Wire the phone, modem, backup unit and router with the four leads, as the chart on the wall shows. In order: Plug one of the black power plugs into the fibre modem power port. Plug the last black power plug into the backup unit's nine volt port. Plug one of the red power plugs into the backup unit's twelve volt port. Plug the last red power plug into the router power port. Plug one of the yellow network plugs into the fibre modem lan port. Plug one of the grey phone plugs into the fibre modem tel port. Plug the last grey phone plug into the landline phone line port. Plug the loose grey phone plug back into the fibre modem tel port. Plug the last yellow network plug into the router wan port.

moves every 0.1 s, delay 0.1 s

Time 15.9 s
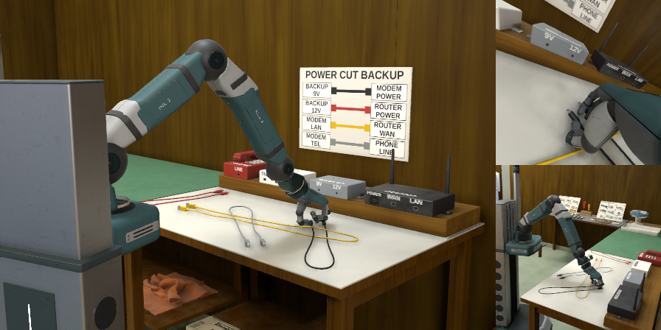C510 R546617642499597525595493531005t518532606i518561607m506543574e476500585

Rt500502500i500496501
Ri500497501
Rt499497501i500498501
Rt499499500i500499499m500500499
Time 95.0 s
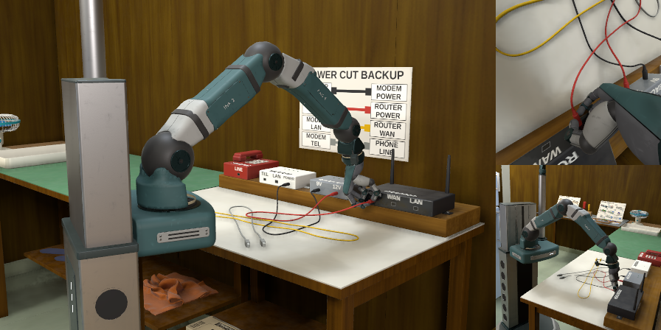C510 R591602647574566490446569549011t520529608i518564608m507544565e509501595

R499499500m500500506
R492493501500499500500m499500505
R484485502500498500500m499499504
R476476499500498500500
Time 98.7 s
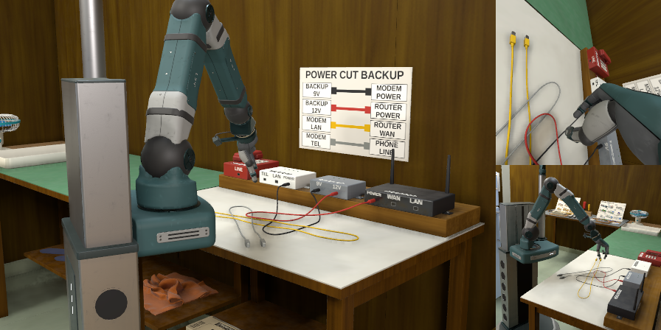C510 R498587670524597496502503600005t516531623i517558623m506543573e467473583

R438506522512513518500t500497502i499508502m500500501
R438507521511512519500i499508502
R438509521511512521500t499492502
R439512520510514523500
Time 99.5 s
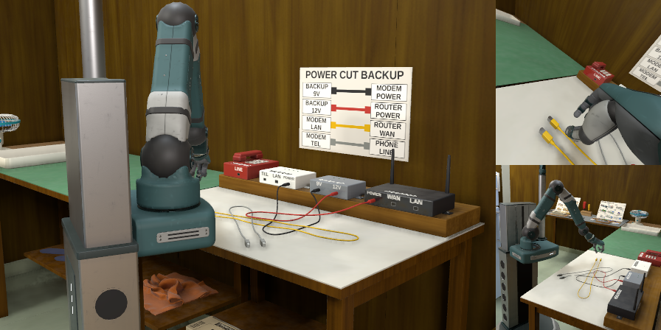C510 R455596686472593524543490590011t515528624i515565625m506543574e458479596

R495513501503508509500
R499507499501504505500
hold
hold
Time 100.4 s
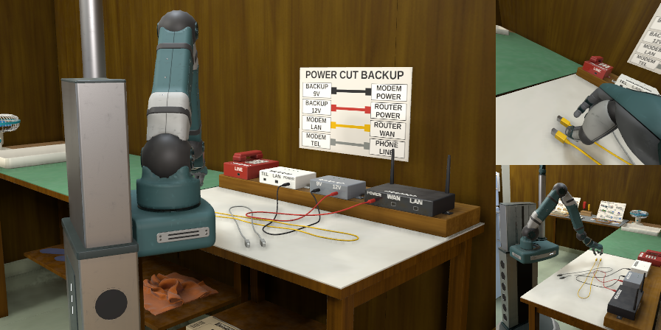C510 R452602685468590530546487588011t515528624i515565625m506543574e457483602

R493521496503496497500
R496520499
R499516501
R500511500t500505500i500496500
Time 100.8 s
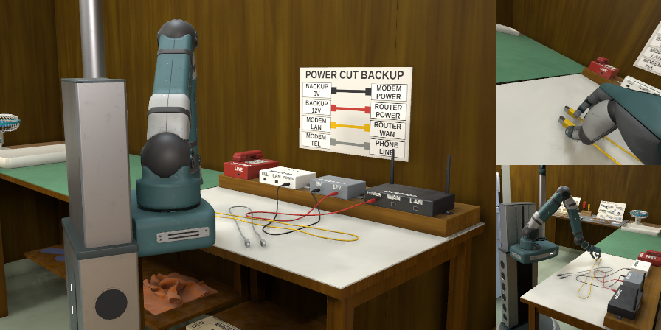C510 R450611684470590532542483589011t515528624i515565625m506543574e456488609

R500505500
Ri500495500
Rt499503500i500495500
Rt499503500i500495500
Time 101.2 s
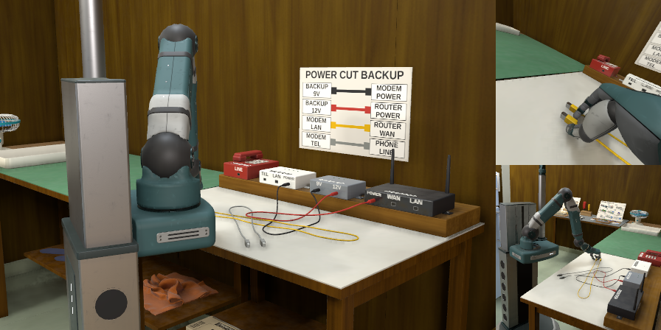C510 R450613684470590532542483589005t516533624i516561625m506543574e456489610

Rt499503500i501495500
Rt499499500i500499500
Rt500502499i501496498m500500499
Rm500500497
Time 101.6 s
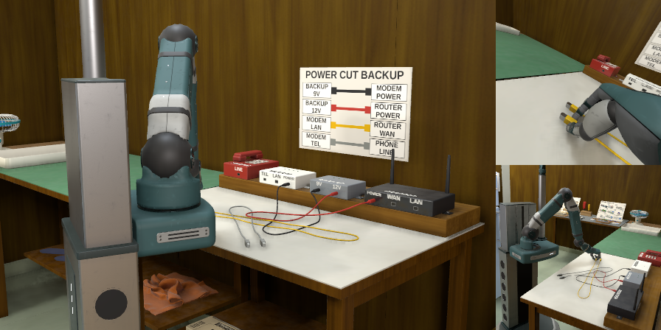C510 R450613684470590532542483589002t516534624i516558626m506543574e456489610

Rt499504499
Ri500497500m500500497
hold
Rm500500498
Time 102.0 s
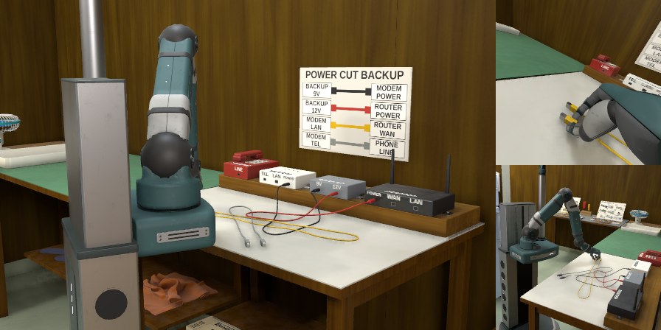C510 R450613684470590532542483589001t516534624i516557626m506544571e456489610

R500501500500501501500
R501502499503505506500
R501502498507509512500
R502503497509511515500
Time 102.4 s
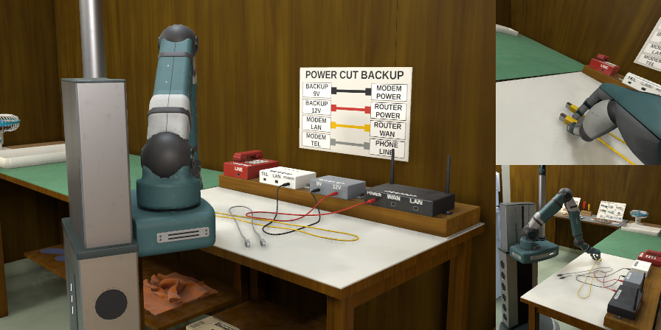C510 R450613684466587536547483587001t515535624i516557626m506544569e457490612

R502503497510511515500
R502504498511509514500t501502500
R501504498511508514500
R501504498512507514500
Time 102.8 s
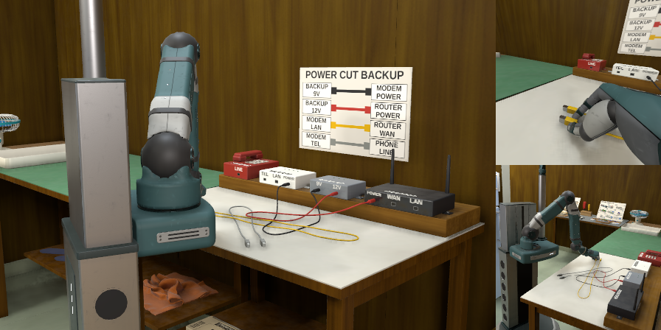C510 R450613684456573553562482576000t516535624i516557626m506544569e457496617

R501504498512506513500
R501503499508504509500
hold
hold
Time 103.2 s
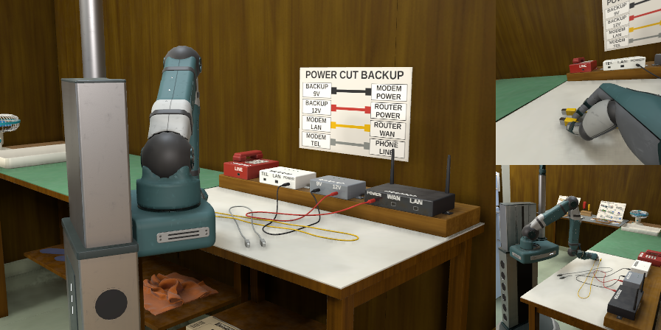C510 R450613683450558565570483569001t517535624i516557626m506544569e457503622

hold
Rt499505499i501493498m500500499
R500500500t500507498i502490497m500500497
R500498500t500509497i502489496
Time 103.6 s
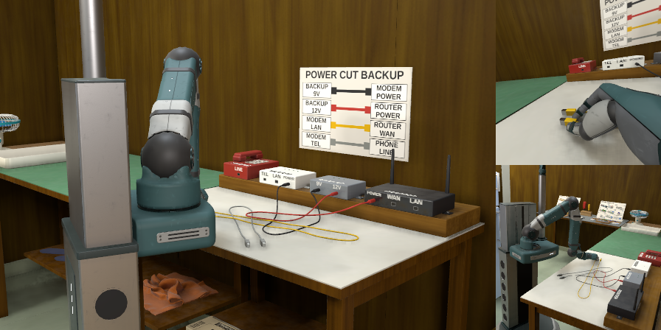C510 R450613683450558565570483569000t517535624i516557626m506544569e457503622

R500495500t500508498i502491497m500500497
R500490500t500506498i501493497m500500497
R500485500t500507498
R500477500i500494498m500501498
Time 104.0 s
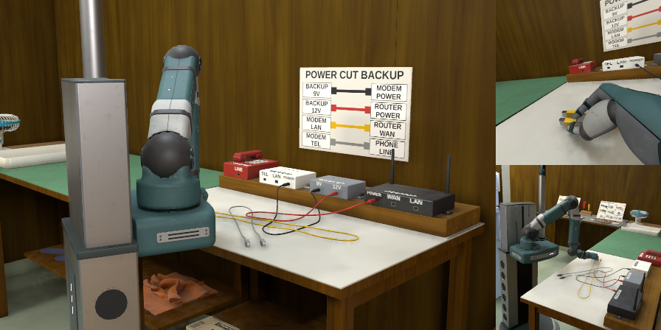C510 R450611683450558565570483569001t516534624i517556625m506544565e457499620

R500472500
R500473499
R500479500
R500489500
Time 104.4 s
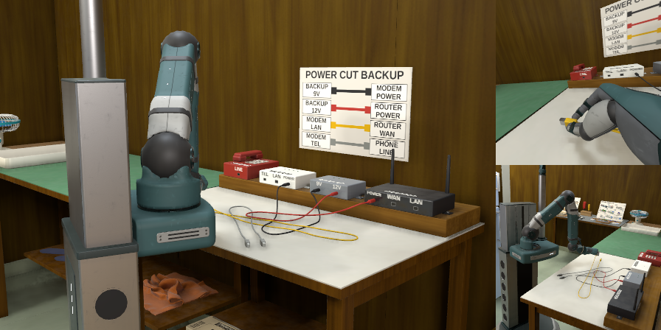C510 R450600683450558565570483569001t515535624i516556626m506545564e457490611

hold
hold
hold
R506499502499503505500
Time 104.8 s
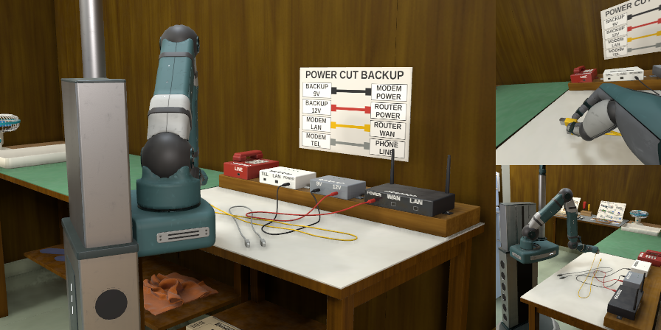C510 R450599683450558565570483569001t515535624i516556626m506545564e457489610

R512499504498507511500
R519499507498511517500
R523499508498514521500
R526498509497516524500t502508498i501493498
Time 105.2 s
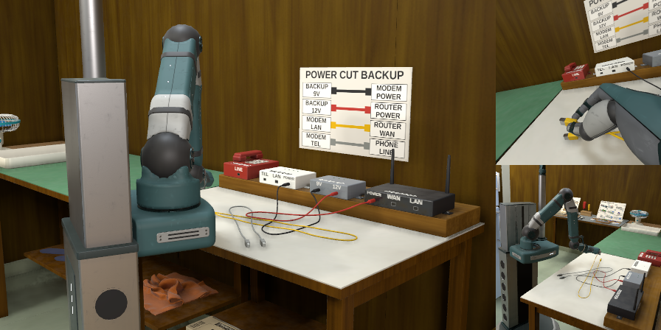C510 R456598686448548570581501559001t515535624i516556626m506545564e460489610

R528498510497517526500
R529498510498518526500t502509497i501491497
R530499510499518526500t502511497i502489496
R530499510499519526500t501512496i502488495m500500499
